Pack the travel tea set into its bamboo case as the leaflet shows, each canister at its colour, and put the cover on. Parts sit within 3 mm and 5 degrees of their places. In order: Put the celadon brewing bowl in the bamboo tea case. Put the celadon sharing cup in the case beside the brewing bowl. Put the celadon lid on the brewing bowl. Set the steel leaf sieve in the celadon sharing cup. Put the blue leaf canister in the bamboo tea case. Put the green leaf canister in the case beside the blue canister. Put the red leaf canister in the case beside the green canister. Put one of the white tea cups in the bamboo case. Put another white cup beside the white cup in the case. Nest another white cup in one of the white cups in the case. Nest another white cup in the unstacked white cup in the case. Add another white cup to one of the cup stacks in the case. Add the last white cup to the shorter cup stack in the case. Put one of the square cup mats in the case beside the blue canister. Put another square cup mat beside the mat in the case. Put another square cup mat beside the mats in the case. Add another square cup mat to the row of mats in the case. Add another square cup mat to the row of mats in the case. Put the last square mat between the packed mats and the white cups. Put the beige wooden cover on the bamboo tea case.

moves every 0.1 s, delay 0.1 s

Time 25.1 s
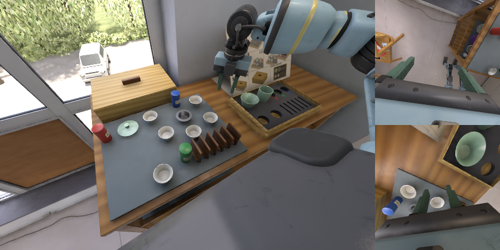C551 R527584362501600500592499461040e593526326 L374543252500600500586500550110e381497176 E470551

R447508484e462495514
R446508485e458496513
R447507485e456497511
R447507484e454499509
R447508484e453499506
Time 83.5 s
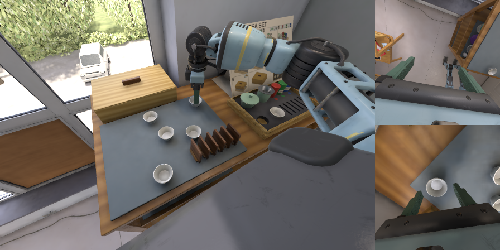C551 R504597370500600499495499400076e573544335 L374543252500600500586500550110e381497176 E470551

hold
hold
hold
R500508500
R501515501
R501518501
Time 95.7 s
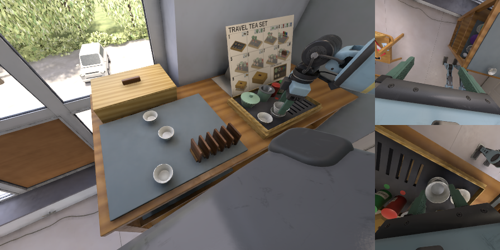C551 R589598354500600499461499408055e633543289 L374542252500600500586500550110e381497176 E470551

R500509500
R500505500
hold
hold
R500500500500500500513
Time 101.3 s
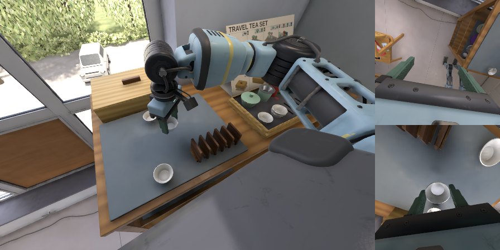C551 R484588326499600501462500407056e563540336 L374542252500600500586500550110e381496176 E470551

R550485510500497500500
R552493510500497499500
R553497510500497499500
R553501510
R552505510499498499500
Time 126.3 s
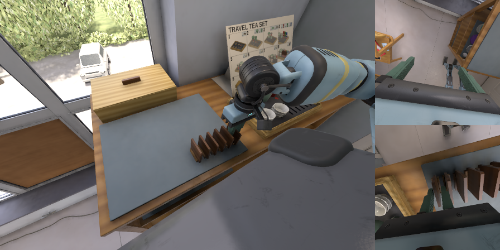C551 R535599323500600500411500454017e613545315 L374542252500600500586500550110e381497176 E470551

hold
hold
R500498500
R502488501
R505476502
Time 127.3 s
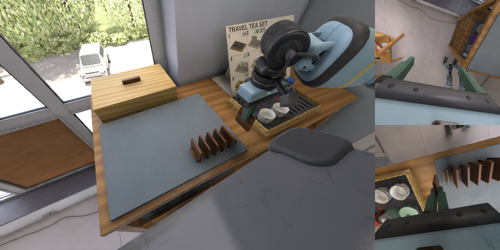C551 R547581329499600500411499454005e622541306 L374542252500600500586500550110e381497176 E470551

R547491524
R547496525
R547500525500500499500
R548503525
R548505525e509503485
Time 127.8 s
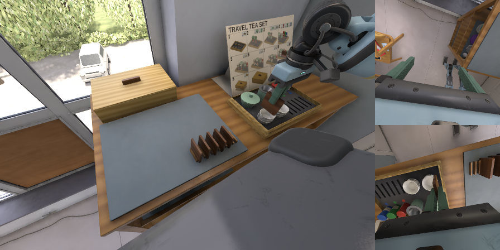C551 R572578342499600499411499454005e631541293 L374542252500600500586500550110e381497176 E470551

R547506524e507503488
R546506524e505502491
R546507524e503501495
R547508525500500499500
R547507525
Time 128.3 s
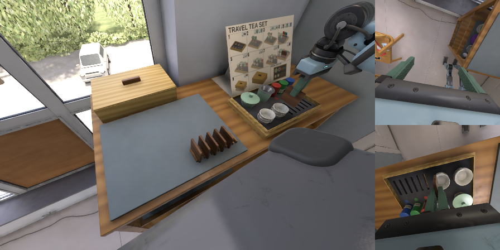C551 R598581356499600499411499454005e633542289 L374543252500600500586500550110e381497176 E470551

R547507525
R547507525
R545508524
R540511522
R532514519
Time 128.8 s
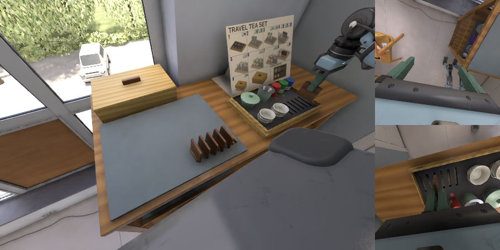C551 R623586369499600499411499454005e631542294 L374543252500600500586500550110e381497176 E470551

R520514512
R509512506
R503507503
R500503501500500500500
hold
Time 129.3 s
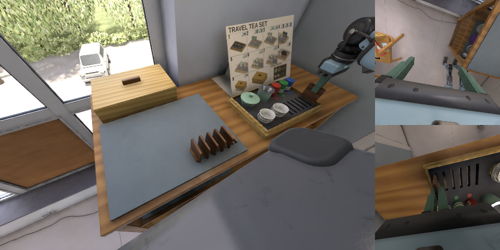C551 R631591374500600500411500454005e629542296 L374543252500600500586500550110e381497176 E470551

hold
hold
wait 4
R499503502
R499505503
R499508502
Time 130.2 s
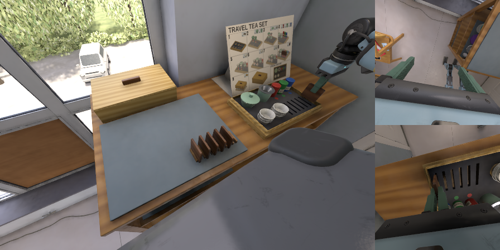C551 R630592374500600500411500454005e629542297 L374543252500600500586500550110e381497176 E470551

R499509500
R500510500
R501510500
R500510500
R500509500
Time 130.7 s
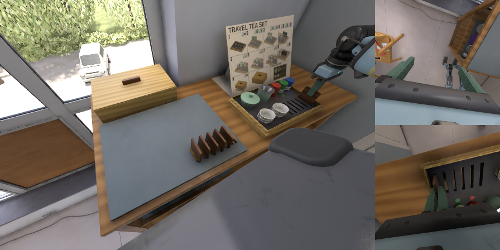C551 R630598375500600500411500454005e629543297 L374543252500600500586500550110e381497176 E470551

hold
R500502500
R500500500
hold
R500500500500500500510
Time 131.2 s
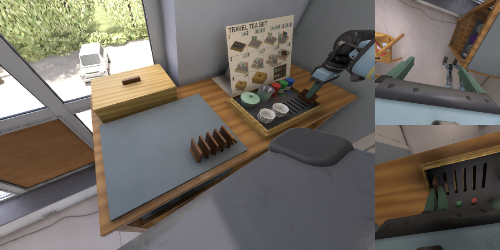C551 R630599375500600500411500454005e629543297 L374543252500600500586500550110e381497176 E470551

hold
hold
hold
R500498500
R500487500
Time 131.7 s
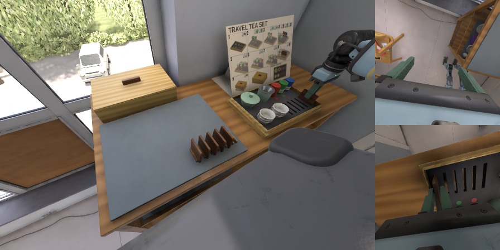C551 R630599375500600500411500454015e629543297 L374543252500600500586500550110e381497176 E470551

R498475499500500500504
R488466494
R477463488
R465472481e508500489
R457484477e508502487
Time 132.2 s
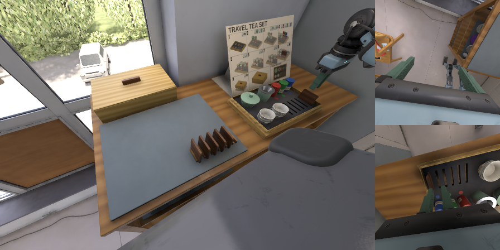C551 R621583370500600500411500454019e631541294 L374543252500600500586500550110e381497176 E470551

R452494475e506501488
R451500474e505501491
R451503474e504502493
R450504473
R450505473
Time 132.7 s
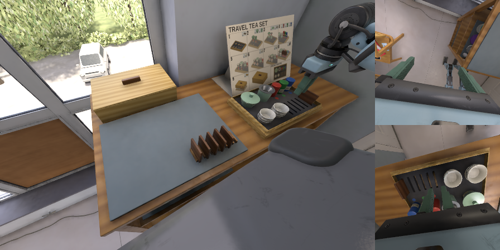C551 R595582355501600500411501454019e633542289 L374542252500600500586500550110e381497176 E470551

R450506474
R450506474
R450505474500500501500
R450505474
R451505474
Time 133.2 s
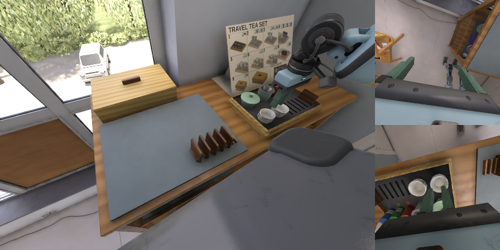C551 R569585341500600500411500454019e630541295 L374542252500600500586500550110e381497176 E470551

R451505474
R451505474
R451505474
R452504474e471499533 Le500500500
R455504476e469497532
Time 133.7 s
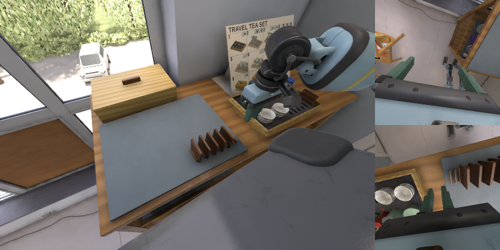C551 R543587326501600500411500454019e618542311 L374542252500600500586500550110e381497176 E470551

R461503480500500501500e468497528
R471503485
R482502490
R491501495
R496500498
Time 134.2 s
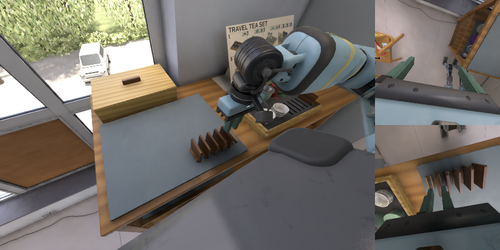C551 R529589319500600500411500454019e606542321 L374543252500600500586500550110e381497176 E470551

hold
hold
hold
R501508501
R501515501
R500518501500501500500
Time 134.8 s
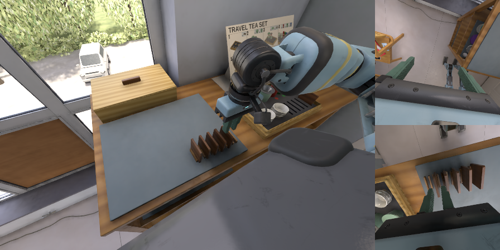C551 R529591319500600499411500454019e606543321 L374543252500600500586500550110e381497176 E470551

R500517500
R500516500
R500513500
R500508500
hold
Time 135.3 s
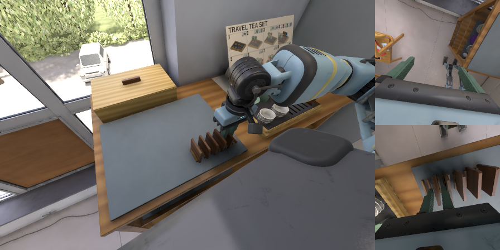C551 R529599319500600500411500455019e606546320 L374543252500600500586500550110e381497176 E470551

hold
R500499500500500500481
hold
hold
R500500500
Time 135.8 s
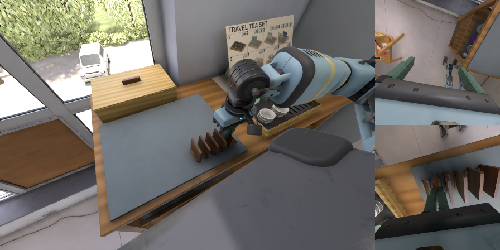C551 R529599319500600500411500455005e606546320 L374543252500600500586500550110e381497176 E470551

R500498500
R501488501
R504475502
R512465506
R521460512
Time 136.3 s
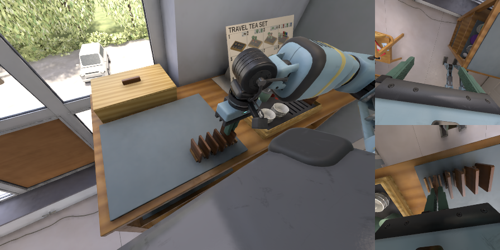C551 R531590320500600500411500455005e609543319 L374543252500600500586500550110e381497176 E470551

R532464517
R539473521
R545483524
R547490525
R548496525
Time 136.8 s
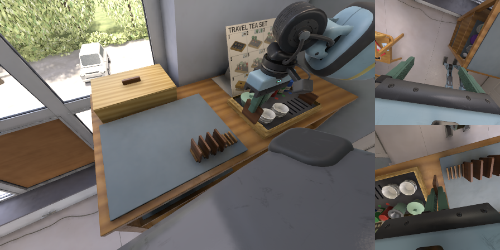C551 R552576332499600499411499455005e623541305 L374543252500600500586500550110e381497176 E470551

R548499525
R548503525
R547505525e513503480
R548507525500500499500e511503483
R548508525e508503487
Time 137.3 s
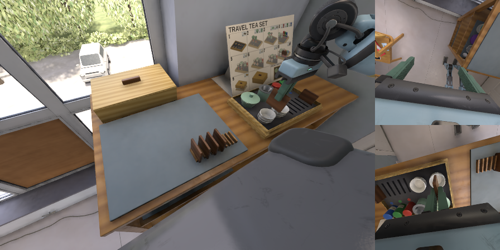C551 R578578346499600499411499455005e631541292 L374542252500600500586500550110e381496176 E470551

R547508525e505501490
R546509525e504502494
R548509526
R547508525
R547508525500499499500
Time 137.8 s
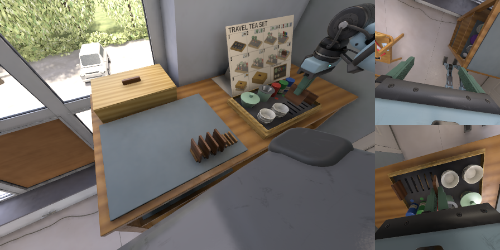C551 R604583360499600499411499455005e633542289 L374543252500600500586500550110e381497176 E470551

R546509525
R542512523
R534514519
R522514513
R510513507
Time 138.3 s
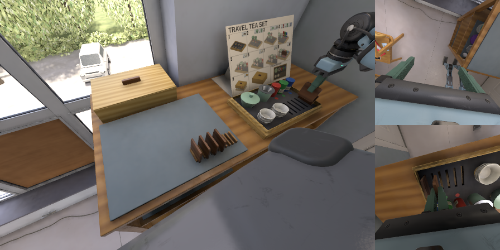C551 R624589370500600499411499454005e631542294 L374543252500600500586500550110e381497176 E470551

R502508503
R500504501
hold
hold
hold
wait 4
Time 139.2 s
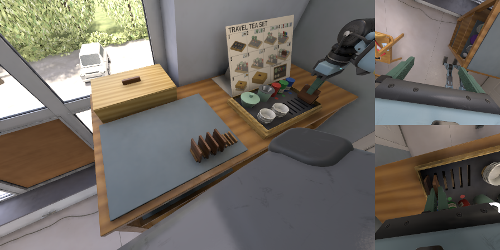C551 R625592371500600500411500454005e630542294 L374543252500600500586500550110e381497176 E470551

R499501501
R499504502
R500507501
R500509500
R500510500
R500510500
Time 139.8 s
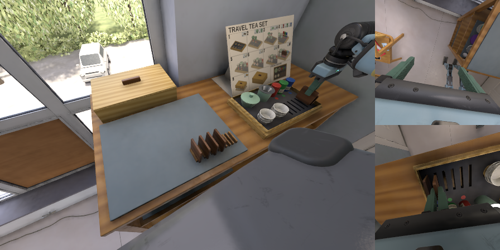C551 R625595372500600499411500454005e630542295 L374543252500600500586500550110e381497176 E470551

R500510500
R500509500
R500506500
hold
hold
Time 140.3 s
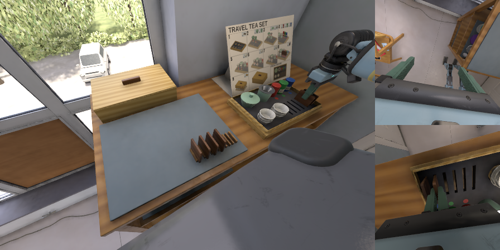C551 R625599372500600499411500454005e630542295 L374543252500600500586500550110e381497176 E470551

hold
R500500500500500500510
hold
hold
hold
R500493500
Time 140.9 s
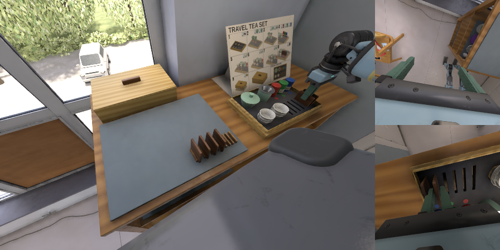C551 R625599372500600500411500454015e630542295 L374543252500600500586500550110e381497176 E470551

R500481500
R494469497500500500504
R482462491
R470467484e505500493
R460479478e506503492
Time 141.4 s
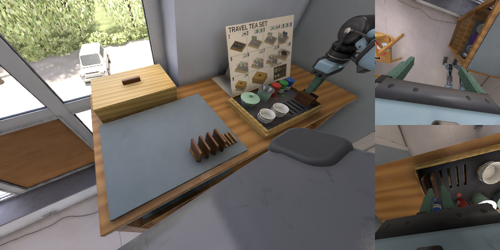C551 R620585369500600500411500454019e631542293 L374543252500600500586500550110e381497176 E470551

R453490475
R451498474
R450502473
R450504473
R450505474500500501500
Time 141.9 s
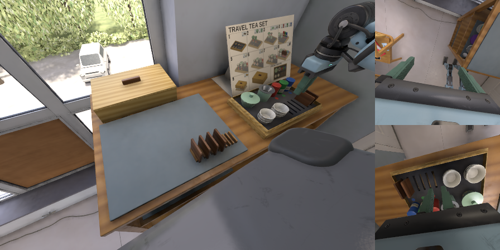C551 R595581355501600500411501454019e633542290 L374542252500600500586500550110e381497176 E470551

R450506474
R450505474
R450505473
R450506473
R450505474
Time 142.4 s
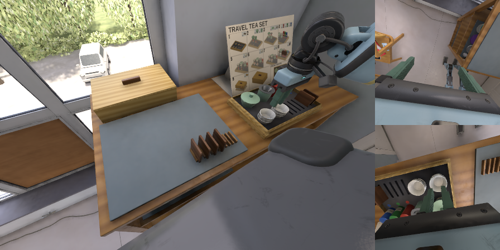C551 R568584340501600500411501454019e629541297 L374542252500600500586500550110e381497176 E470551

R450505474
R451505474
R451505474e473498532 Le500500499
R451504474500500501500e467495534
R453503475
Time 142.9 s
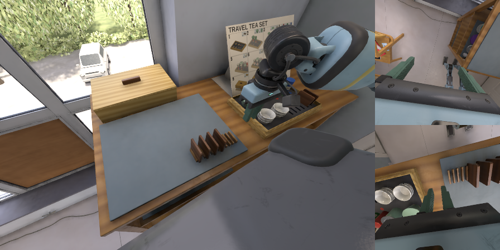C551 R541587326501600500411500454019e615541314 L374542252500600500586500550110e381497176 E470551

R457505477
R465504482
R476502487
R486501492
R494500497
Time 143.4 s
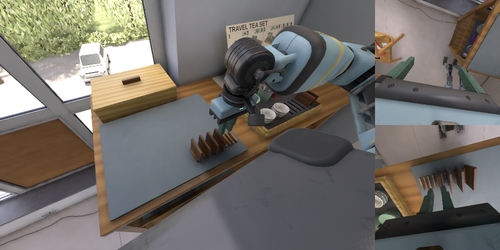C551 R523588315500600500411500454019e599541325 L374542252500600500586500550110e381496176 E470551

R498500499
hold
hold
hold
R501508501
R501515502
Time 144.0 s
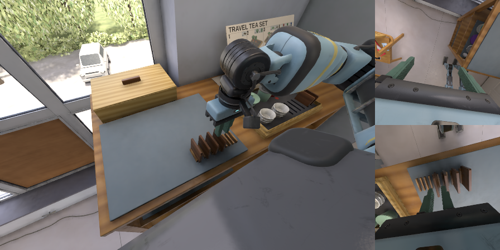C551 R522588315500600500411500454019e599542325 L374542252500600500586500550110e381496176 E470551

R501518501500501500500
R500517501
R500516500
R500514500
R500508499
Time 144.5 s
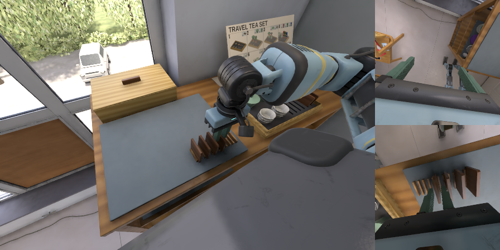C551 R522598316500600500411500455019e599546325 L374542252500600500586500550110e381496176 E470551

hold
hold
R500500500500500500481
hold
hold
